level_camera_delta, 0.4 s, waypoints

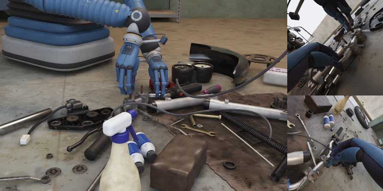R -36 349 945, 0 99 11, -35 10 -93, 23, tips 15 21 144, 23 59 142, 6 59 142, -9 34 62. L 66 408 1049, 11 90 -43, -23 44 87, 19, tips 14 -25 145, 23 -59 142, 6 -58 143, -9 -35 58. Camera 442, 1 37 93, 100 -3 0

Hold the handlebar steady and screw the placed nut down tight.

R500499502504389496500t500501500i500501500m500501500r500498508 L500500500500500500485t501474498i498515494m500512494r500499501
